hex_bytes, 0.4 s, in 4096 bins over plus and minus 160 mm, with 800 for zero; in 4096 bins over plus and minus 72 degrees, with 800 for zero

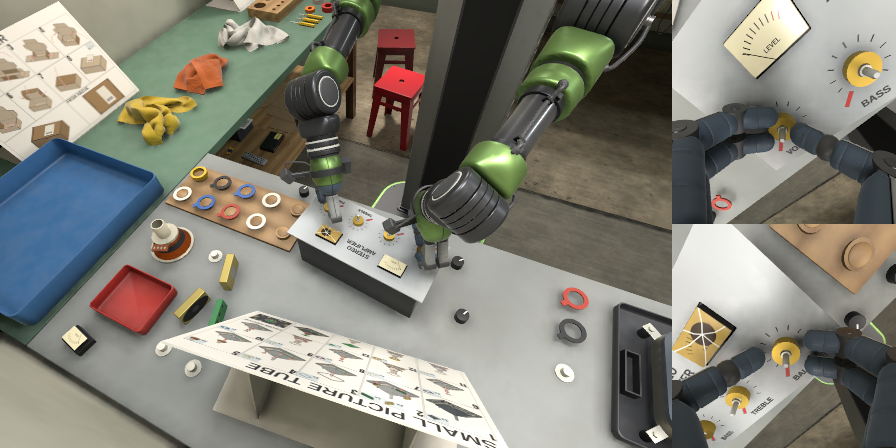R -35 586 459, 0 100 -1, -25 1 97, 29, tips 0 -23 129, 12 23 130, -12 23 130. L 142 583 351, 1 100 0, -20 1 98, 10, tips 0 13 128, 12 -13 131, -12 -14 131. Base. Camera 703, -3 81 58, 100 4 0

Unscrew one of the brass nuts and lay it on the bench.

800800800800800800B8A8007F18028008008008008008007FD7F37FE7FE7F52B9FFF800800800800800800800800800800800800
